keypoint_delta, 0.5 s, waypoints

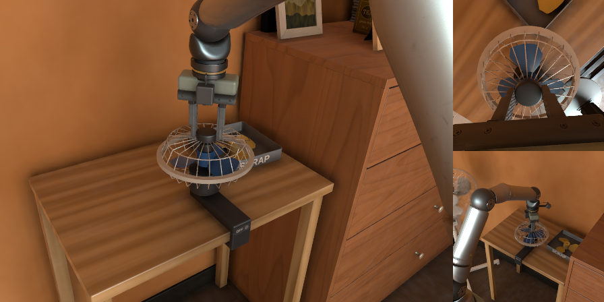R -20 354 704, 0 100 1, 99 0 -12, 42. Camera 521, 3 49 87, 100 -6 0

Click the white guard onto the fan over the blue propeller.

R501508500510500498490500501
